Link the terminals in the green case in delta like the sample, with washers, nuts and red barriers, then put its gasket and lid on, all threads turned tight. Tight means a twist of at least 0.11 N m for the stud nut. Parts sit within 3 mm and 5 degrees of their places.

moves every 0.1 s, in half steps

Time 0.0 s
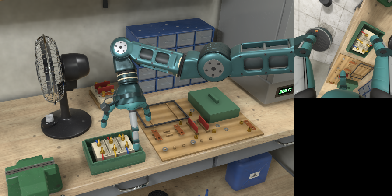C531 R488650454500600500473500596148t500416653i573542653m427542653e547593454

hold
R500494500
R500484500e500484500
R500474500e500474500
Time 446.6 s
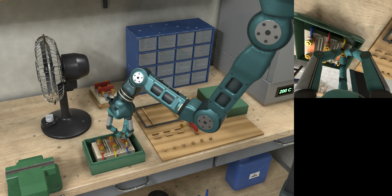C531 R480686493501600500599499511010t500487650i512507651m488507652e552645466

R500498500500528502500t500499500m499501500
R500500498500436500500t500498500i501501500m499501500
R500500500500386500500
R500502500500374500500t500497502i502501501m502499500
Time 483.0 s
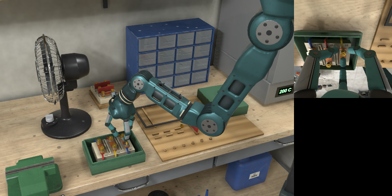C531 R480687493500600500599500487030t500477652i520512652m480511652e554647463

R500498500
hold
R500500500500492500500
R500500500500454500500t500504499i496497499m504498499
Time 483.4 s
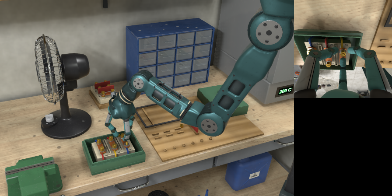C531 R480687493500600500600500492030t500477652i520512652m480511652e554647463

R500500500500412500500t500501500i499499500m501500500
R500498502500388500500t500503499i496498498m504498498
R500500502500382500500t500499501i501501501m499501501
R498500502500382500500
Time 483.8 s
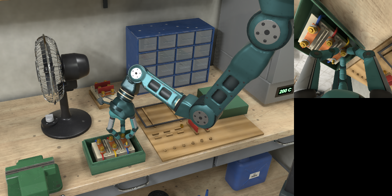C531 R480687493500600500577500564025t500479652i518511652m482510652e549644469

R498500502500390500500
R498498500498428500500
R500498500498470500500
hold
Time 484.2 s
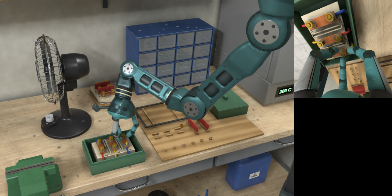C531 R480687493500600500543500590027t500478653i519511653m481511653e542639474

Rt500504500i497498500m503498500
Rt500506500i495497500m505497500
Rt500506500
Rt500506500i495497500m505497500
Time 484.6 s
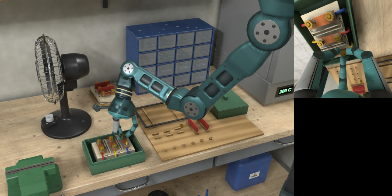C531 R480687493500600500543500590017t500484653i515509653m486508653e542639474

Rt500506500i495497500m505497500
Rt500506500i495497500m505497500
Rt500501499i494497499m501499499
Rt500509495i489494493m511494493
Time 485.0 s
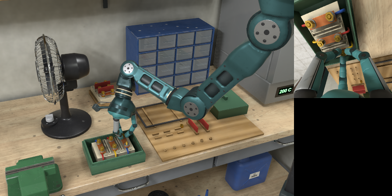C531 R480687493500600500543500590011t500487653i512507654m488507653e542639474

Rt500516491i481489487m520488487
Rt500517491i481489486m520488487
R500500500500506500500
R500500500500538500500i482489488
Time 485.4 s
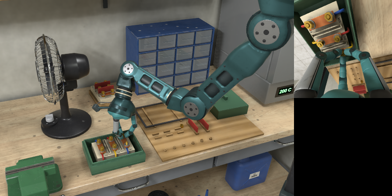C531 R480687493500600500546500589008t500488653i511506652m489506652e542639474

R500500500500574500500
R502500500502596500500
R500500500502594500500t500518490i479488486m522487485
R500498500500560502500t500520488i477486483m524486483
